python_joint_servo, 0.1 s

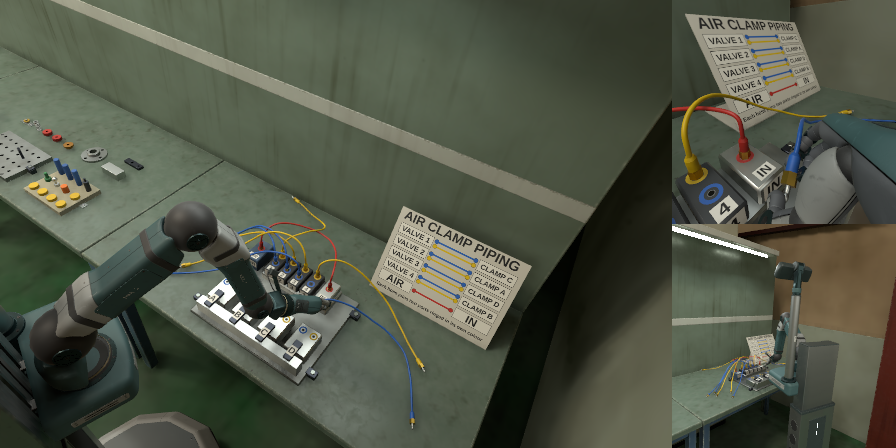R joints 9 49 117 -41 54, 649 -54 84, 52 41 -75, 65 -75 4, 18, tips 17 24 107, 17 70 107, 6 44 74. Torso joints 700. Base. Camera 164 -644 1156, 48 53 -70, 79 -60 9
arm.servo_j([0.152, 0.850, 2.044, -0.716, 0.944])
arm.gripper.move(0.018)
arm.move_thumb(0.017, 0.024, 0.107)
arm.move_index(0.017, 0.070, 0.107)
arm.move_middle(0.006, 0.044, 0.074)
torso.move(0.700)
base.move(0.000, 0.000, 0.000)

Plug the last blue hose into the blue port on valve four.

arm.servo_j([0.164, 0.872, 2.011, -0.641, 0.879])
arm.move_thumb(0.016, 0.024, 0.107)
arm.move_index(0.017, 0.069, 0.108)
arm.move_middle(0.006, 0.044, 0.075)
